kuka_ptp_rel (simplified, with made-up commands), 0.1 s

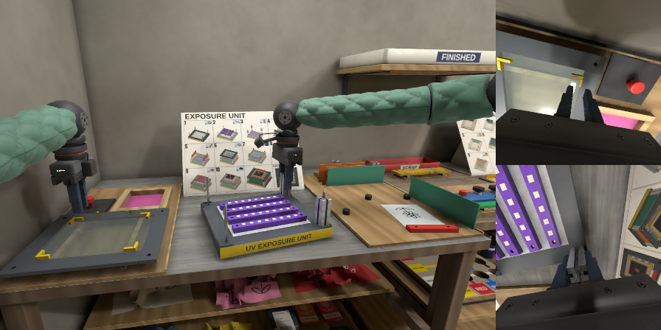R joints 47 49 -62 89 63 -83 -40, 798 -373 65, 0 0 -100, 97 -26 0, 26. L joints 47 15 -40 64 37 -96 92, 948 163 74, 0 1 -100, 91 -41 0, 20. Torso joints 827. Base. Camera 213 161 353, 80 -54 -28, -56 -83 0

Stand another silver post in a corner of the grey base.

R: GRIP(35.6)
